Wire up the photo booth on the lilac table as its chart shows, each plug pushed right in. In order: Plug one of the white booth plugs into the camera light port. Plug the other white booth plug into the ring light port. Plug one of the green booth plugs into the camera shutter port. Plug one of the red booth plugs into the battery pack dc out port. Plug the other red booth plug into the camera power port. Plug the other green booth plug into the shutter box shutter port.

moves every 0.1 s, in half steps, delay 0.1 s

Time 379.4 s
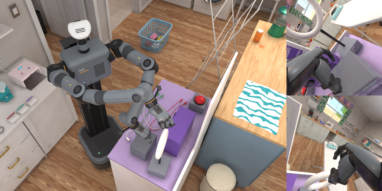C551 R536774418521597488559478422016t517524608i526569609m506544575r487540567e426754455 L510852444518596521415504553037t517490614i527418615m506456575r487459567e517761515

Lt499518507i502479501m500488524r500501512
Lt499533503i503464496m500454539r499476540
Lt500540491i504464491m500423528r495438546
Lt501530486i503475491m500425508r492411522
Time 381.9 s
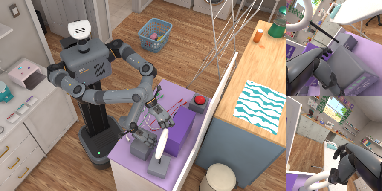C551 R536774418521597488559478422016t517524608i526569609m506544575r487540567e426754455 L508866444517597519415504553096t516534609i531377612m506376614r480377611e515769513

Lt501487507i499512508m500512507r501513507
Li499506504m500511505r501512505
Lt500493505i500501500m500503501
Lt500497501i500507502m500499499r500499500
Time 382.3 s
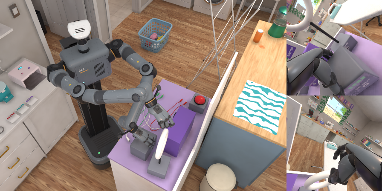C551 R536774418521597488559478422016t517524608i526569609m506544575r487540567e426754455 L508865444517597519416505553096t516528614i530385619m506389623r482391619e515769513

Lm500499499
Lt500499500
Lt499498501i500508503m500503501r500502501
Lt499498502i500509504r500503501
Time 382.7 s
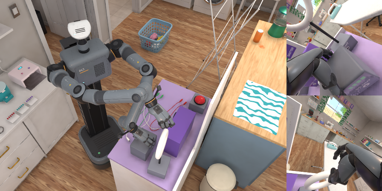C551 R536774418521597488559478422016t517524608i526569609m506544575r487540567e426754455 L508866444518597519416506553096t517525616i530387619m506388622r482390619e515769513

L501502501
L496502507503496500500t499494503i500509504m500503501r500503501
L490506510503494500500
L483506516503490500500i499512505m500504501
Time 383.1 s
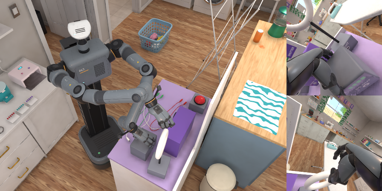C551 R536774418521597488559478422016t517524608i526569609m506544575r487540567e426754455 L508865444518597519415505552096t516526616i530386619m506389622r482390620e515769512

L474504522501488501500
L468504525501488501500t502496502i499515505m500507501r500506502
L461504526501488501500t502492503i499514505r500504501
L460506527503490503500
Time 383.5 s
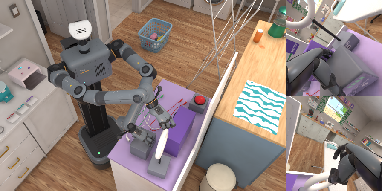C551 R538774417521597488559478422016t517524608i526569609m506544575r487540567e426754455 L506865446517596520411506545096t515522618i530383618m506386622r481387619e514769511

L461510523503492503500t501493503m500508502
L468512519t501494503i499516507r500505502
Lt501494503
Lt501492503i499518507m500511503
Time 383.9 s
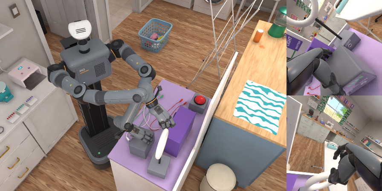C551 R537774417521597488559478422016t517524608i526569609m506544575r487540567e426754455 L503864448518596521409508541096t515519619i530381617m506383621r481385617e512769510

R494496500 L477514514
L496498501500500500500
hold
R494496503 Lt501490504
